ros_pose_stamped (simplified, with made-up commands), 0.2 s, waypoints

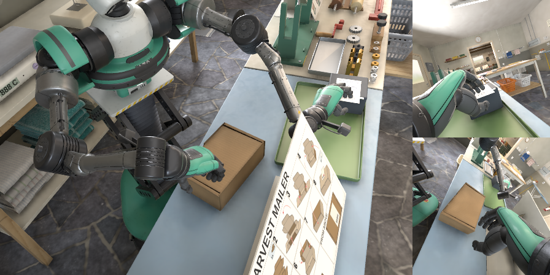R 562 -171 168, -1 0 -100, -9 100 0, 39, tips 15 20 125, 21 74 126, 4 74 125, -12 75 121, -27 77 109. L 636 371 91, 15 77 -62, 30 -63 -71, 28, tips 15 -25 124, 21 -68 126, 4 -68 126, -12 -69 122, -28 -71 109. Base. Camera 938 -422 784, -54 42 -73, 68 72 -9
right_pose: {position: {x: 0.5620, y: -0.1710, z: 0.1683}, orientation: {x: 0.043, y: -0.999, z: -0.001, w: 0.003}}
right_gripper: {position: 0.0393}
right_thumb: {thumb_x: 0.0150, thumb_y: 0.0197, thumb_z: 0.1245}
right_index: {index_x: 0.0206, index_y: 0.0740, index_z: 0.1258}
right_middle: {middle_x: 0.0037, middle_y: 0.0740, middle_z: 0.1255}
right_ring: {ring_x: -0.0124, ring_y: 0.0748, ring_z: 0.1215}
right_little: {little_x: -0.0272, little_y: 0.0770, little_z: 0.1092}
left_pose: {position: {x: 0.6364, y: 0.3710, z: 0.0915}, orientation: {x: -0.894, y: -0.108, z: -0.132, w: 0.414}}
left_gripper: {position: 0.0282}
left_thumb: {thumb_x: 0.0149, thumb_y: -0.0250, thumb_z: 0.1244}
left_index: {index_x: 0.0207, index_y: -0.0684, index_z: 0.1255}
left_middle: {middle_x: 0.0039, middle_y: -0.0682, middle_z: 0.1256}
left_ring: {ring_x: -0.0122, ring_y: -0.0686, ring_z: 0.1215}
left_little: {little_x: -0.0278, little_y: -0.0711, little_z: 0.1091}
base: {forward: 0.0000, left: 0.0000, turn_left: 0.000}

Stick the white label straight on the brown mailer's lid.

right_pose: {position: {x: 0.5618, y: -0.1704, z: 0.1686}, orientation: {x: 0.043, y: -0.999, z: -0.001, w: 0.003}}
right_gripper: {position: 0.0398}
right_thumb: {thumb_x: 0.0152, thumb_y: 0.0194, thumb_z: 0.1245}
right_index: {index_x: 0.0206, index_y: 0.0733, index_z: 0.1256}
right_middle: {middle_x: 0.0037, middle_y: 0.0747, middle_z: 0.1258}
right_ring: {ring_x: -0.0125, ring_y: 0.0747, ring_z: 0.1214}
right_little: {little_x: -0.0273, little_y: 0.0772, little_z: 0.1094}
left_pose: {position: {x: 0.6278, y: 0.3848, z: 0.0854}, orientation: {x: -0.895, y: -0.109, z: -0.132, w: 0.413}}
left_thumb: {thumb_x: 0.0146, thumb_y: -0.0249, thumb_z: 0.1250}
left_index: {index_x: 0.0206, index_y: -0.0685, index_z: 0.1256}
left_middle: {middle_x: 0.0039, middle_y: -0.0683, middle_z: 0.1258}
left_ring: {ring_x: -0.0123, ring_y: -0.0693, ring_z: 0.1216}
left_little: {little_x: -0.0278, little_y: -0.0709, little_z: 0.1091}
base: {forward: -0.0001, left: 0.0000, turn_left: 0.000}
